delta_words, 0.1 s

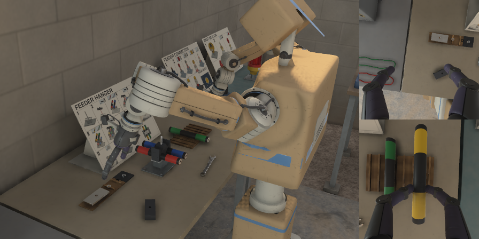R 148 808 1757, -31 94 17, 47 0 88, 20, tips 0 -18 145, 0 19 146. L -169 649 1048, -33 94 11, 31 0 95, 105, tips 0 61 146, 0 -60 147. Base. Camera 894, 2 43 90, 100 -4 0

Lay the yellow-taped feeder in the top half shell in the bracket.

R left 21 up 30 near 43 tipaway 0 close 14t500528485i500461478 L right 0 tipaway 0t500500500i500500500 B500500500
